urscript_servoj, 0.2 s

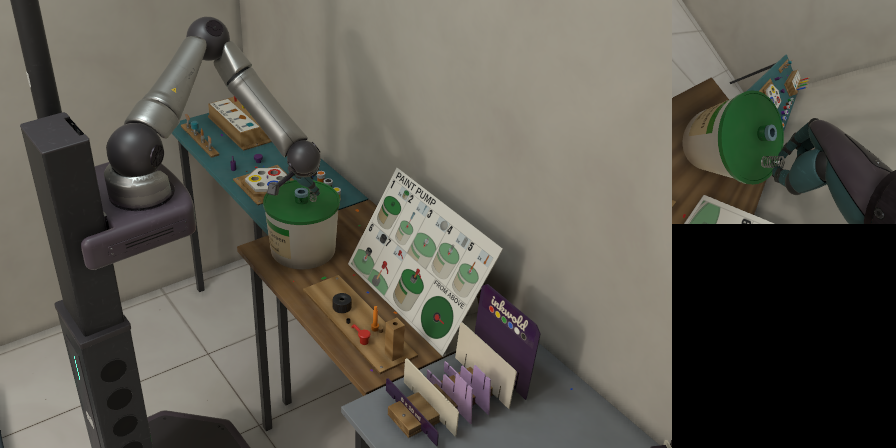R joints -33 70 -54 112 -60 -83 -3, 528 48 245, 50 1 -87, 4 100 3, 5, tips 15 33 124, 16 60 126, 7 45 63, -10 42 56, -22 42 51. Torso joints 870. Base. Camera -455 -1517 1439, 46 68 -58, 83 -56 0
servoj([-0.5811, 1.2201, -0.9348, 1.9545, -1.0456, -1.4521, -0.0491])
rq_move(243)
set_thumb([0.015, 0.033, 0.124])
set_index([0.016, 0.060, 0.126])
set_middle([0.007, 0.045, 0.063])
set_ring([-0.010, 0.042, 0.056])
set_little([-0.022, 0.042, 0.051])
set_torso([0.870])
set_base([0.000, 0.000, 0.0000])

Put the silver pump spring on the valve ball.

servoj([-0.7377, 1.1565, -0.9086, 1.9935, -0.9543, -1.3139, 0.0460])
rq_move(255)
set_thumb([0.016, 0.045, 0.121])
set_index([0.018, 0.049, 0.122])
set_ring([-0.011, 0.042, 0.056])
set_little([-0.021, 0.041, 0.051])
set_torso([0.868])
set_base([0.000, 0.000, 0.0001])
